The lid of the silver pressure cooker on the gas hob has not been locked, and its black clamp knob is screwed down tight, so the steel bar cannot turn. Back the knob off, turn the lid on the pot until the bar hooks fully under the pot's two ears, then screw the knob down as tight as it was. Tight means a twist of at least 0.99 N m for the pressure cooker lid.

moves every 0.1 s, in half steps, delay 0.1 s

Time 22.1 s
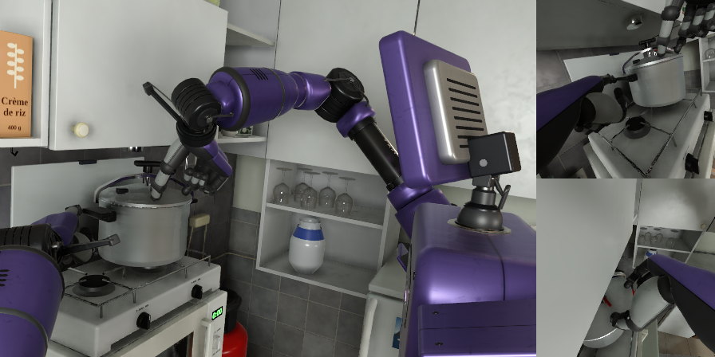C508 R443557552454585528552500586056t529526717i529641719m511576626r483571612l462569601e553481570 L402602507513578561548549427000t556355648i546251673m510429611r483434603l462434596e451597329

Rr500500501 Li508504503
Rl501500501 Li506502502
Li503503502
R497526503493500498500 Li501502502
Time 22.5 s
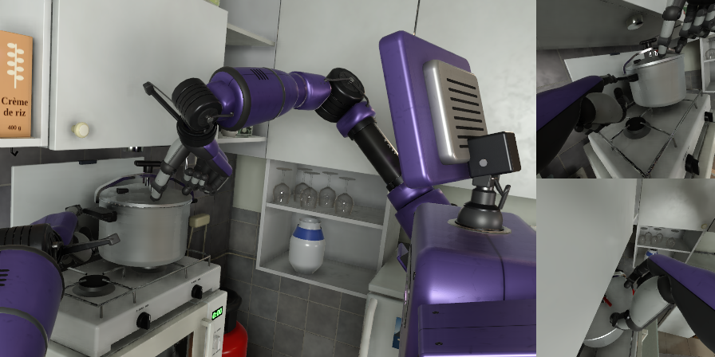C508 R443557552454585527551500586058t529525718i529642719m511576627r483571613l463569602e553481571 L402601507514578561549549427000t556355648i548253674m510429611r483434603l462434596e451597329

R501512507493494498500t497499500i497498500m500500501r500500501e493506498 L504498507500502506500i499502502
R503500510497490503500t497498500m500500503r500499502l500499501e513488494 L502498509498498504500i498501502
R508498506503492516500t498498500i499500501r500499502l500499502e513490500 L504498505498500504500i498501502
R511496504509494529500i500501501 Li498499500
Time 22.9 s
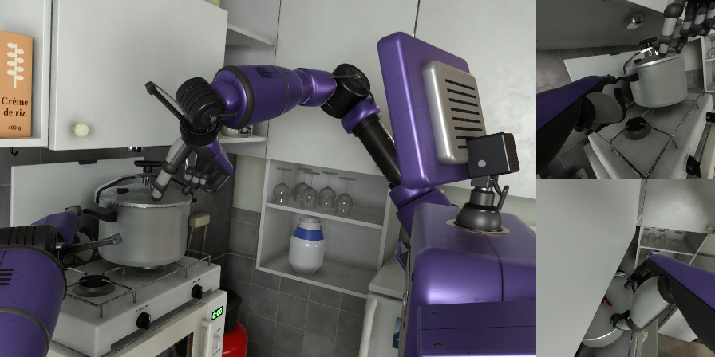C508 R442557553452584525547500588059t526523718i526641719m511576629r483570614l463568603e557478570 L402601509512578561549549428000t556355648i546254675m510429611r483434603l462434596e451597329

R515488505512494532500 Li500498498
R519480513511488525500 Li501496495
R525470520506478513500
R529468528500470503500e543524584 Li501501500
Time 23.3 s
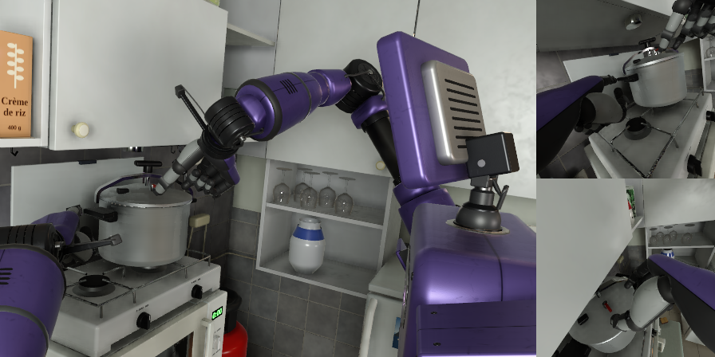C508 R444553555434570527539501592060t526522718i526642720m511576630r483570615l463568604e566474574 L402601508512578561548549427000t556355648i546251672m510429611r483434603l462434596e450597329

R523476533497466497500e545536598
R514490538497466497500
R508498538499466498500 Li500501502
R506502537499468498500 Li500503504
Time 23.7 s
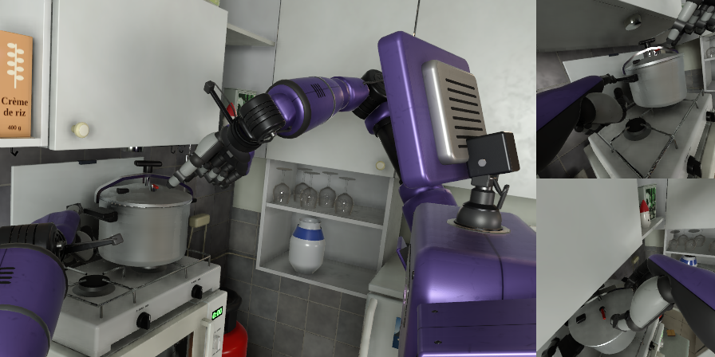C508 R447549561429570511517501598060t526522718i526642720m511576630r483570615l463568604e582478593 L402601509511578561548550428000t556355648i546252673m510429611r483434603l462434596e451596329

R501506538498468501500 Li500501501
R493516538498468501500 Li500499499
R479532531498474501500 Li501498497
R473540521500482500500e480546533 Li502497497
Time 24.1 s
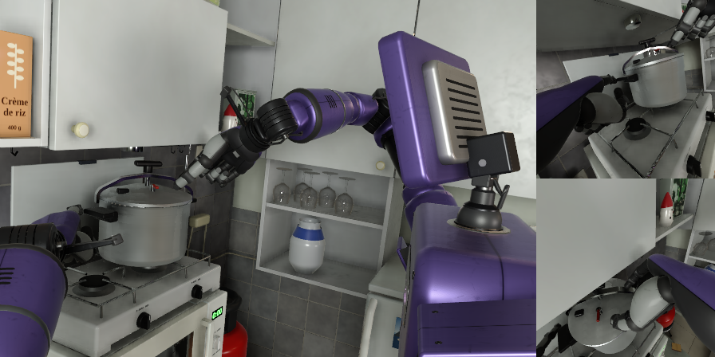C508 R445552568429570491489502599060t526522718i526642720m511576630r483570615l463568604e596489612 L402601509512578561548549428000t556355648i545253674m510429611r483434603l462434596e451597329

R484536509e471526512 Li502498497
R499526498e466514500 L503498497i501499499
R509534495e462512498 L507496502i499501501
R507540496e458510494 L508500506i499502502
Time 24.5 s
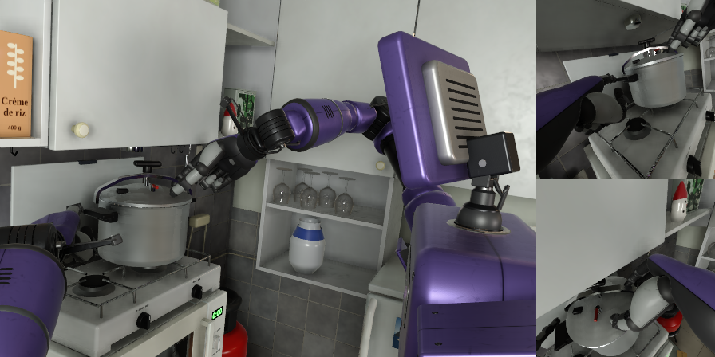C508 R442557570429570487483501598061t528522718i528643720m511576630r483570615l463568604e597495618 L402601508512578561548549427000t556355648i547251671m510429611r483434603l462434596e450597329

R505538493496508495500t496500500i497500499 Li500504504
R505536488496514493500t494504499i497497499m500500499l501500499 L507502502i502504505
R506534479497520490500t494508499i497491499m500500495r499501496l501501496 L510502499i504504506
R505532472497524490500t494513499i498484499m500499494r500500495l501501495 L513502497i507505506
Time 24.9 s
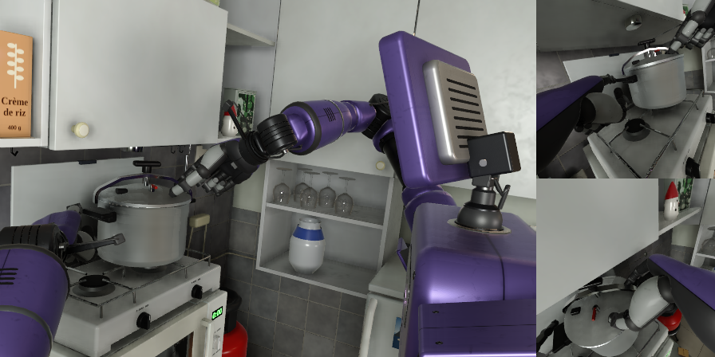C508 R444558568427568492489500599061t533524717i530646719m511576629r483570615l463568604e595494616 L403601509512578562549550428000t556355648i544251672m510429611r483434603l462434596e451597329

R504530470498526489500t494513499i498482499m500500494r500500495l501501495 L514504498i509507507
R501530470497526487500t494511499i498484499m500500494r500501495l501501496 L514504498i511502501
R499528472497526487500t494508500i498488500m500500494r500501495l501501496 L514504501i511500499
R496528474498526486500t494505500i497490500m500500495r500501495l501501496e405482423 L515504503i509500498
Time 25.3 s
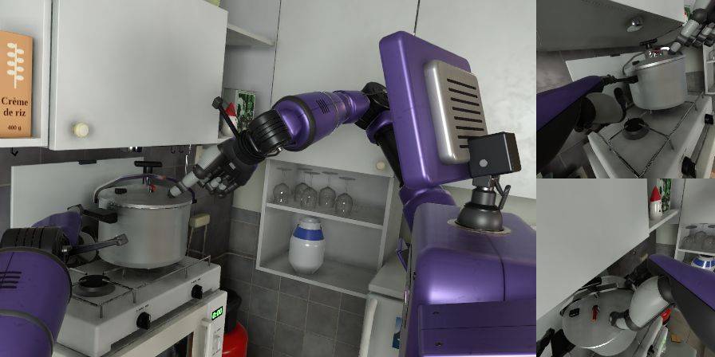C508 R446558563428570503506502600058t532526717i530645719m511576620r483571608l463570597e586486605 L404601508512577562551549429000t556355648i548251673m510429611r483434603l462434596e451597327

R495528475498528486500t495504500i497492500m500500495r499501495l500501496e405486423 L514500504i506502501
R493528477497526487500t495502500i497494500m500501495r499501495l500501496e408496429 L513498502i504505505
R492530481497522487500t495502500m500502497r499502497l500501497 Li502507508
R489530491501518489500t497503500i497492499r500503498l500501499 Li502505506
